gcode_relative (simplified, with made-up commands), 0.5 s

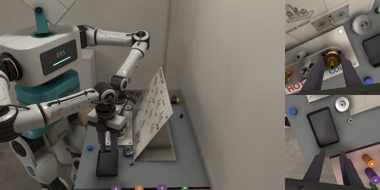R 470 -140 149, 0 0 -100, 100 8 0, 36. L 382 70 60, 0 0 -100, 24 -97 0, 38. Base. Camera 894 -699 840, -38 75 -53, 88 47 3

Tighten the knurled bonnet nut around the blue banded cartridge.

T2 G91 G1 X-0.1 Y0.1 Z-0.3 A-0.2 B0.0 C-50.8 S28.0
